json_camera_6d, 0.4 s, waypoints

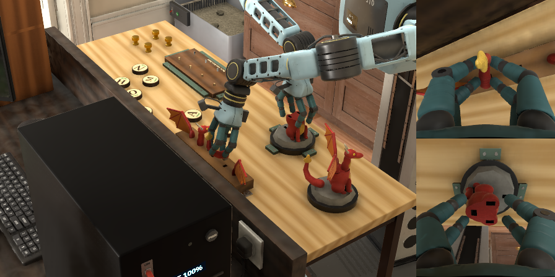R 248 -64 1964, 3 83 56, -56 -45 69, 52, tips 20 -34 130, 19 34 131, -19 34 131, -19 -35 131. L 26 30 1848, -29 90 31, -23 -38 90, 7, tips 19 11 130, 19 -12 131, -19 -14 131, -19 14 130. Base. Camera 1931, -1 -82 -57
{"right": {"position": [0.248, -0.064, 1.964], "rotation": [-0.825, 0.335, -0.456, -0.565, -0.449, 0.692], "gripper": 0.052, "thumb": [0.020, -0.034, 0.130], "index": [0.019, 0.034, 0.131], "middle": [-0.019, 0.034, 0.131], "ring": [-0.019, -0.035, 0.131]}, "left": {"position": [0.026, 0.030, 1.848], "rotation": [-0.930, -0.186, -0.318, -0.229, -0.382, 0.895], "gripper": 0.007, "thumb": [0.019, 0.011, 0.130], "index": [0.019, -0.012, 0.131], "middle": [-0.019, -0.014, 0.131], "ring": [-0.019, 0.014, 0.130]}, "base": [0.000, 0.000, 0.000]}

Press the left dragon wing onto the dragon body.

{"right": {"position": [0.199, -0.111, 1.972], "rotation": [-0.817, 0.343, -0.464, -0.576, -0.452, 0.681], "gripper": 0.025, "thumb": [0.019, -0.026, 0.131], "index": [0.019, 0.025, 0.131], "middle": [-0.019, 0.025, 0.131], "ring": [-0.019, -0.025, 0.131]}, "left": {"position": [0.034, 0.015, 1.855], "rotation": [-0.886, -0.460, 0.058, 0.249, -0.366, 0.897], "gripper": 0.000, "thumb": [0.019, -0.021, 0.107], "index": [0.019, 0.034, 0.086], "middle": [-0.019, 0.033, 0.087], "ring": [-0.019, -0.034, 0.087]}, "base": [-0.001, 0.000, -0.001]}
